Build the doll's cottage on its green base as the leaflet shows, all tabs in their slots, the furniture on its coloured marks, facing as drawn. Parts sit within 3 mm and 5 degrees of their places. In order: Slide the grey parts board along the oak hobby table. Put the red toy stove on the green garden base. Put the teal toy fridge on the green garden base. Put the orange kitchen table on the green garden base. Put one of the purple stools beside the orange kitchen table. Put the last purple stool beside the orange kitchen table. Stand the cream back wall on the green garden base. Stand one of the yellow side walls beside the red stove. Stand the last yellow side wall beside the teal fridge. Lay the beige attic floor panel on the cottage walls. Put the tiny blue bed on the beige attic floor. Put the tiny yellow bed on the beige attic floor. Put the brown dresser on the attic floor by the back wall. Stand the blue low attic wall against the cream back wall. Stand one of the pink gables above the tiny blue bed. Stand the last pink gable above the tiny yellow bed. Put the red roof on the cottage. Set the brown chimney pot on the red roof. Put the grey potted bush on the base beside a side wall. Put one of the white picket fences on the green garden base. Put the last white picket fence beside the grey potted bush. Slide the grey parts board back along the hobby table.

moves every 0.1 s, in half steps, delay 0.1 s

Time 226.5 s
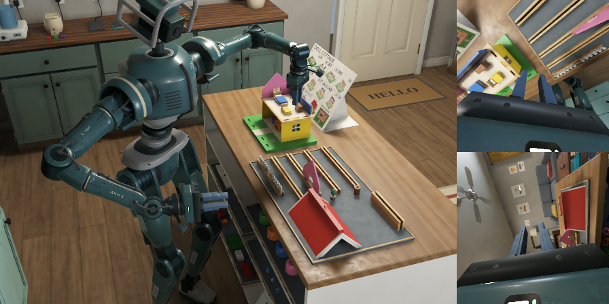C533 R495733550599499515501600501024e373701555 L565741709500600500440500420024e529695771

L518530395499538498500
L517530393500538500500
L518532395498536501500
L518532395497534499500e542522408
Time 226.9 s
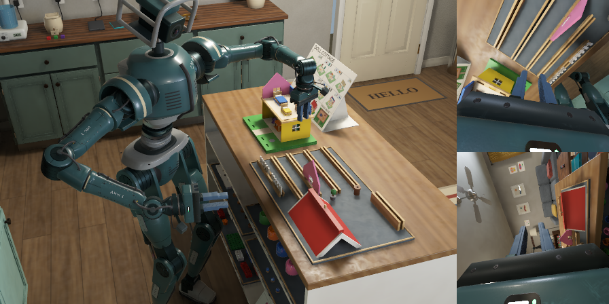C533 R495733550599499515501600501024e373701555 L569748687500600500420500440024e541702753

L518534395499532498500e537514407
L519538397499530498500e529520404
L518544404499526498500e520524408
L514550419497522499500e511522423
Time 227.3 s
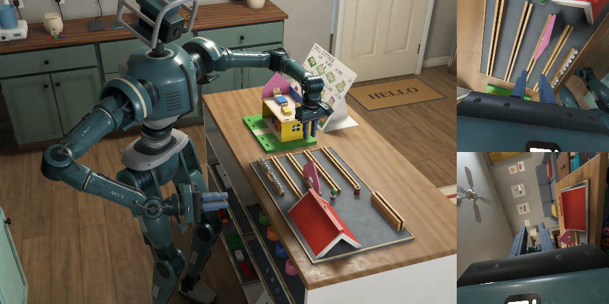C533 R495733550599499515501600501024e373701555 L572755665500600500409500459024e547706733

L510552440499518498500
L507544468499510498500
L504532489
L502516499
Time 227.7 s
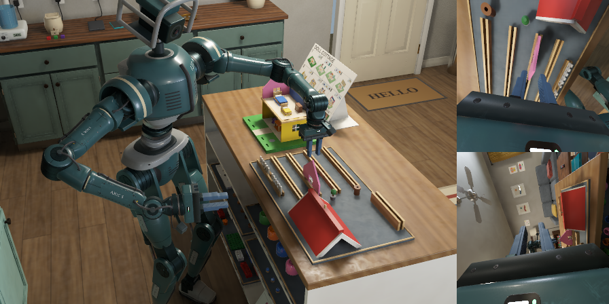C533 R495733550599499515501600501024e373701555 L574766654500600500405500469024e548709724

L500508500500500500500
hold
hold
hold
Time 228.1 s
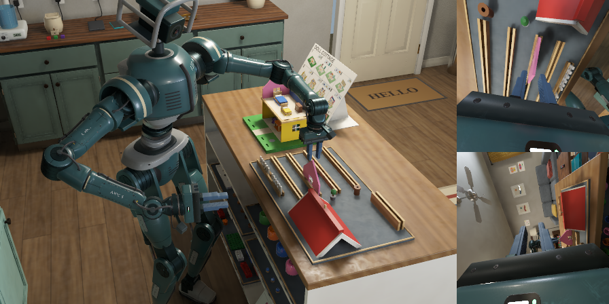C533 R495733550599499515501600501024e373701555 L574767654500600500405500469024e548710724

hold
L498512501
L498528501
L496546502
L497554499
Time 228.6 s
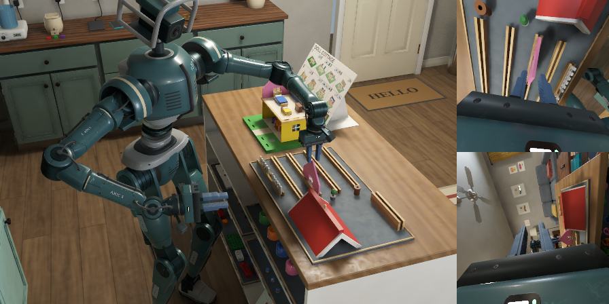C533 R495733550599499515501600501024e373701555 L574772654500600500405500469024e547712724

L497548499
L499532498
L500516500
hold
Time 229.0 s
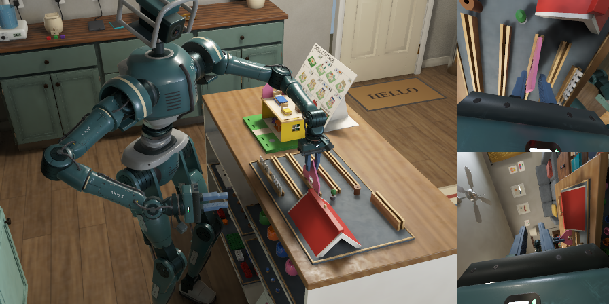C533 R495733550599499515501600501024e373701555 L574780654500600500405500469024e546715723

hold
L500500500500502500476
hold
hold
hold
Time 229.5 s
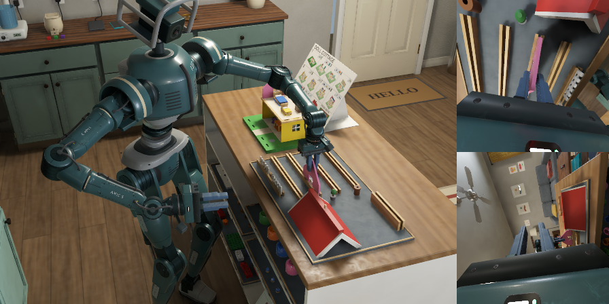C533 R495733550599499515501600501024e373701555 L574780654500600500405500470006e546715723

hold
hold
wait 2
L500484500
L501464502
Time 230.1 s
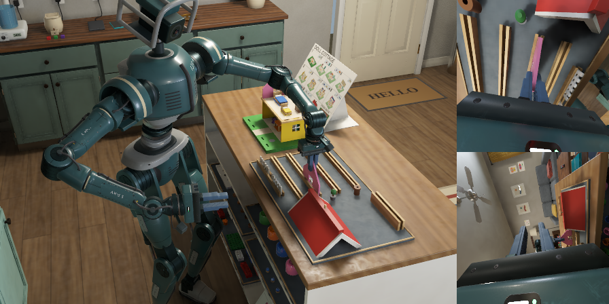C533 R495733550599499515501600501024e373701555 L574779654500600500405500470005e546715723

L501436506
L498416514500504500500
L499412536500516500500
L498422558501530502500
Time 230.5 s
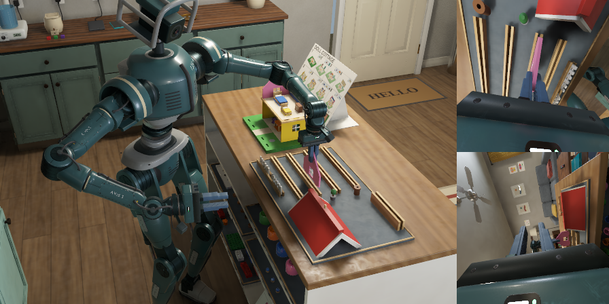C533 R495733550599499515501600501024e373701555 L574765656501600500404501473005e548708728

L496438570501538502500
L495452572500540500500
L494466573500540500500
L495472572501540502500
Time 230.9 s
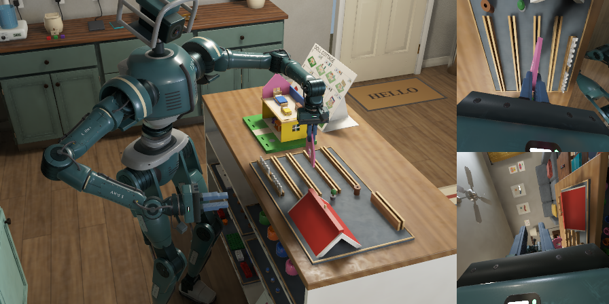C533 R495733550599499515501600501024e373701555 L573752673501600499400501503005e545703743

L496478570501538502500
L497482567500538500500
L495486566502540499500
L495486566502540499500
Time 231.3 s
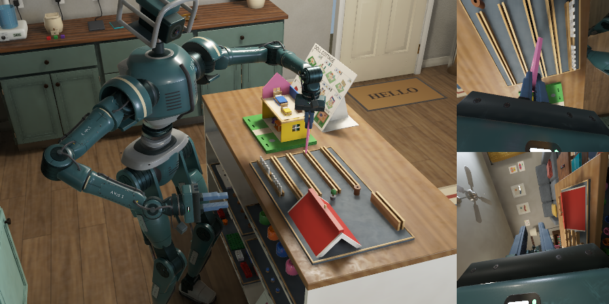C533 R495733550599499515501600501024e373701555 L572748685501600499404501528005e540700755

L497486565500538500500
L497486565500538500500
L495488566500540500500
L495488566501540502500
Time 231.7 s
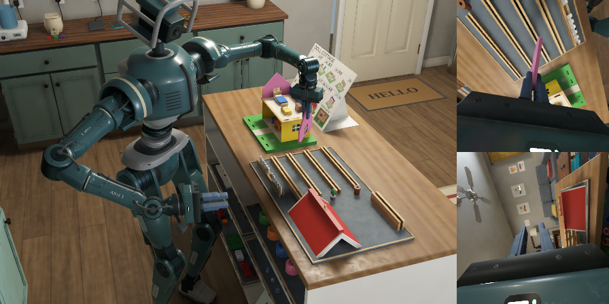C533 R495733550599499515501600501024e373701555 L571746699501600500416501554005e533697766

L496488568503538501500
L496488570502540499500
L495488571500540500500
L494488575500538500500
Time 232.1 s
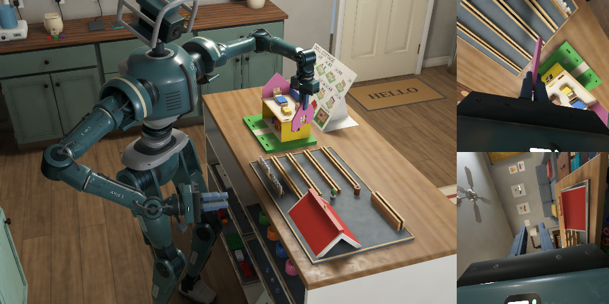C533 R495733550599499515501600501024e373701555 L570743714501600500435501576005e525694776

L495490581502538499500
L494494584502538499500
L494504579501536502500
L497516572501530502500
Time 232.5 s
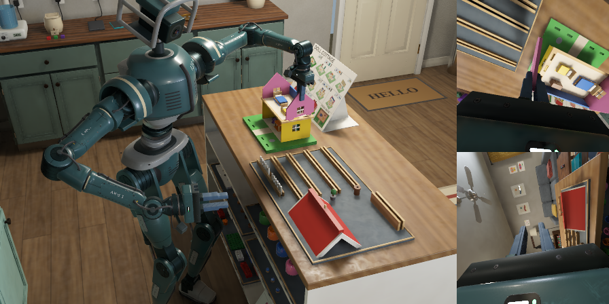C533 R495733550599499515501600501024e373701555 L569742733501600500461500592005e514689784

L498524545500518500500
L499526518
L499518503502502499500
hold
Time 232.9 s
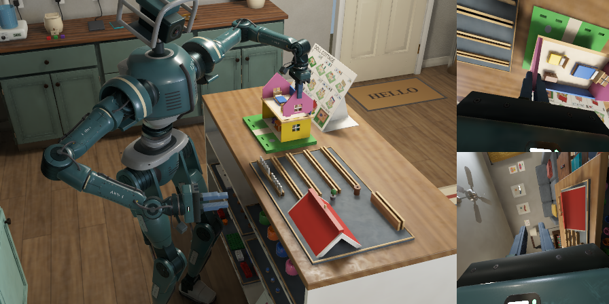C533 R495733550599499515501600501024e373701555 L569746739501600500469500595005e510688786

hold
hold
hold
L498506505
L494512511
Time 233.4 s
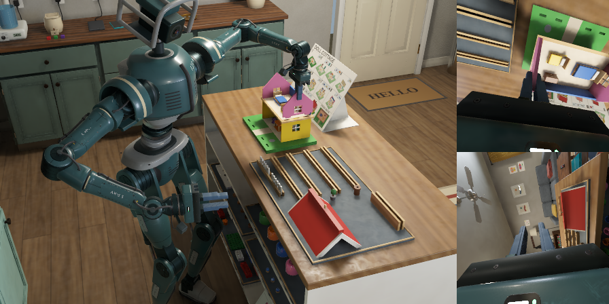C533 R495733550599499515501600501024e373701555 L569747739501600501469500595005e510688786

L494516511
L498516505e497508503
L499516503e500508500
L502514499
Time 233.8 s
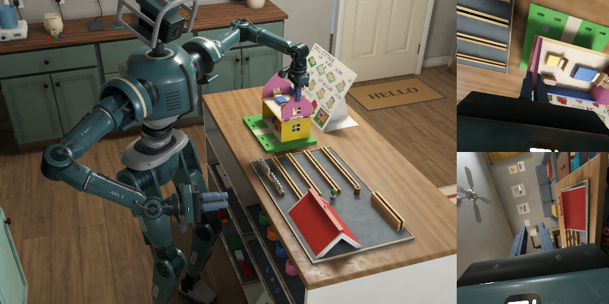C533 R495733550599499515501600501024e373701555 L568750740501600501469500595005e509689787

L500514500
L500512500
hold
hold
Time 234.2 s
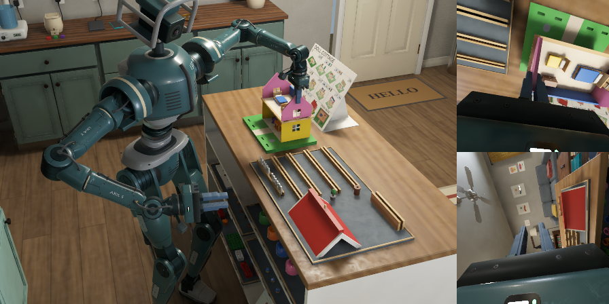C533 R495733550599499515501600501024e373701555 L568752740501600500469500595005e509689787

hold
L499506498500502500511
hold
L500506500
hold
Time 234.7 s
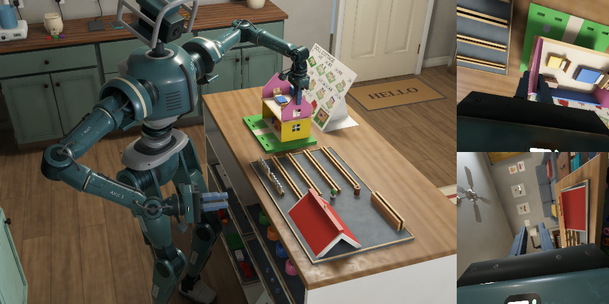C533 R495733550599499515501600501024e373701555 L568753740501600500470500595016e510689787

hold
hold
L500486500
L500468500500500500520
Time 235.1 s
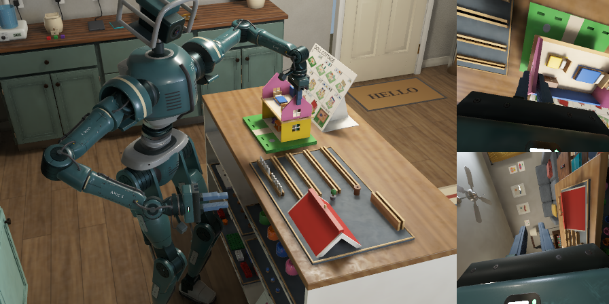C533 R495733550599499515501600501024e373701555 L568751740501600500470500595016e509689787

L500442500
L500422500
L500414500
L500422500
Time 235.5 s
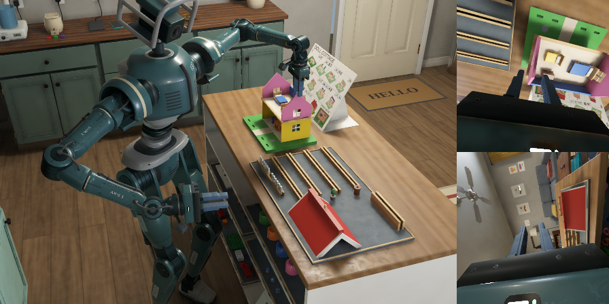C533 R495733550599499515501600501024e373701555 L568737740501600500470500595036e509688787

L500444500
L500466500
L502484499
L502494499
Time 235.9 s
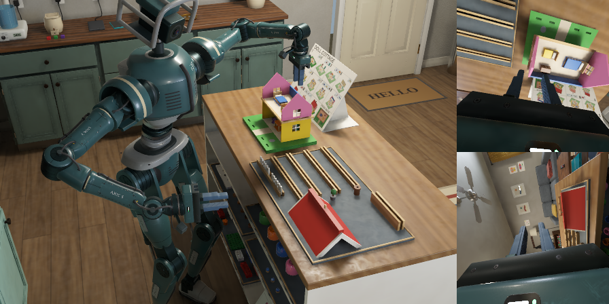C533 R495733550599499515501600501024e373701555 L568729740501600500470500595036e510688786

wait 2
B501499501
B504495504
B507491509
B511486514
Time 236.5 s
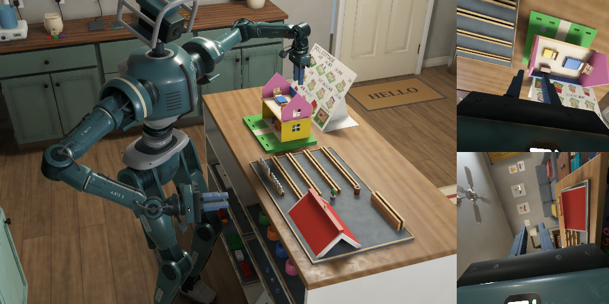C533 R496733549599499516501600501024e375701552 L567729740501600500469500595036e509688785

B515482518
B518477522
B521474526
B524471529
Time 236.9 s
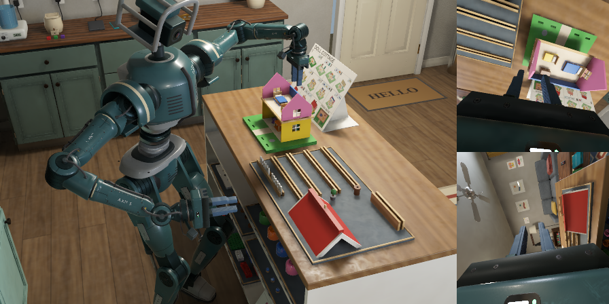C533 R504733543598499521501600501024e384701537 L565729737501600500464500593036e503688778

B526468532
B528466534
B529464536
B530463537
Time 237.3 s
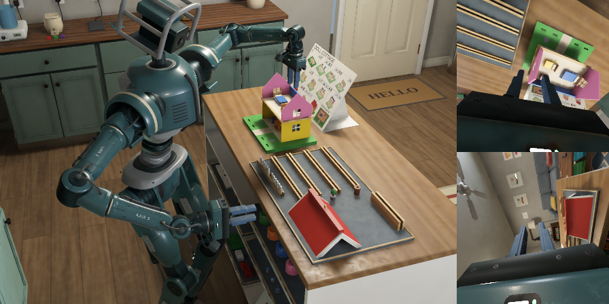C533 R518733533595499530501600501024e400701515 L560728732501600500455500589036e495688767

B531462538
B531462537
B530463537
B529465536
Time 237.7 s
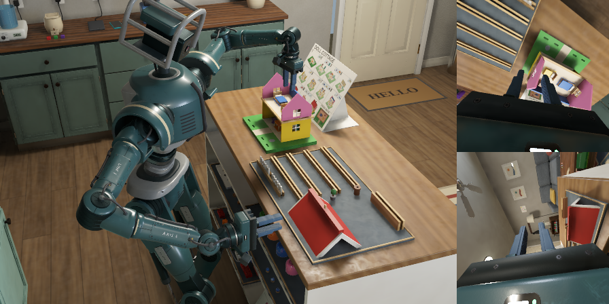C533 R536733523591499541500600501024e421701492 L556729726501600501446500584036e487688753

B528467534
B526469531
B523472528
B520475524
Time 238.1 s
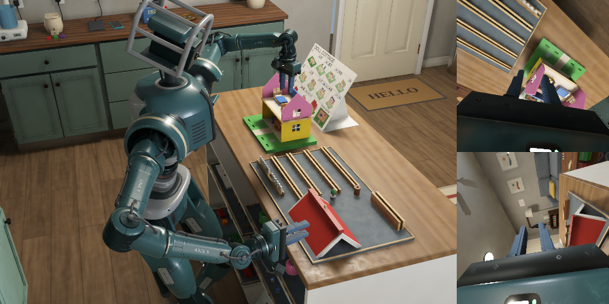C533 R553733516587499549500600501024e440701475 L553729720501600501438500578036e482688741

B516479520
B513483517
B509488513
B506493507
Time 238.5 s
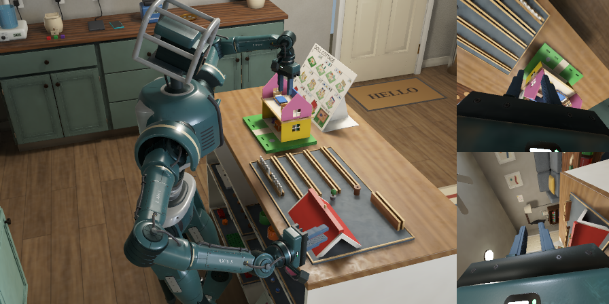C533 R563733513584499554500600501024e451701467 L551728716501600501433500574036e479688734

hold
hold
hold
hold
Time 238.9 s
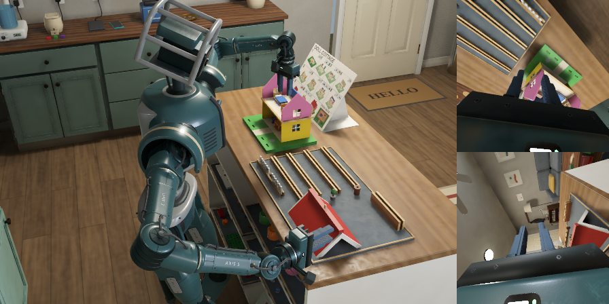C533 R564733513584499555500600501024e452701466 L551729716501600501433500574036e479688733

hold
L502502486500498500500
L506506469500494500500
L513512441500490500500
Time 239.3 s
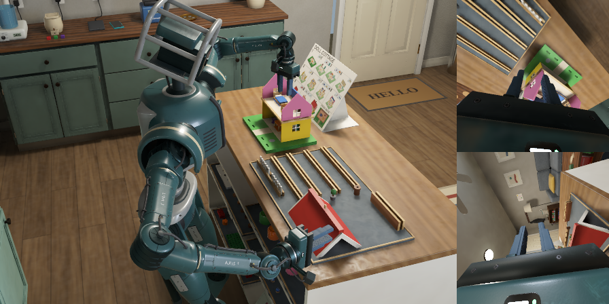C533 R564733513584499555500600501024e452701466 L551729714501600501432500573036e481689733

L519516421500486500500
L521518405500480500500
L520520399500476500500
L521520396498474501500
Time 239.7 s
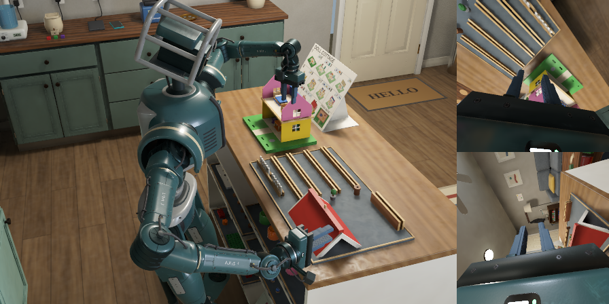C533 R564733513584499555500600501024e452701466 L555732697501600501424500565036e492691731

L523520395498474501500
L523520395500472500500
L522520393500470500500
L521520396499468498500e582518454
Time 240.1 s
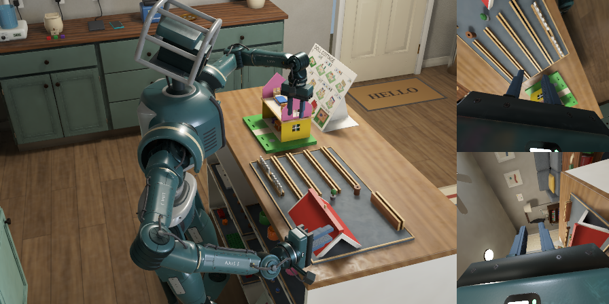C533 R564733513584499555500600501024e452701466 L560736675500600501412500548036e510697725

L524522397497468499500e578518449
L524520397497468499500e578518440
L521520396500468500500e575518437
L521520396500468500500
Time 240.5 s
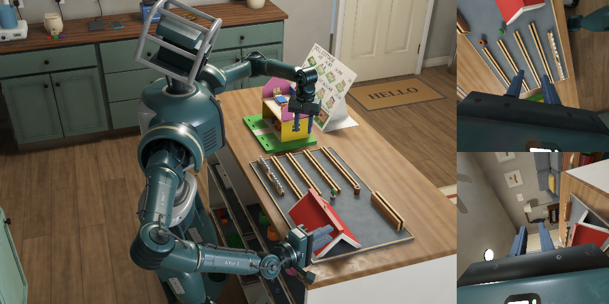C533 R564733513584499555500600501024e452701466 L564741653500600500404500527036e526701712

L523520395500468500500
L523520395499468498500
L523520395499470498500
L521522396497472499500
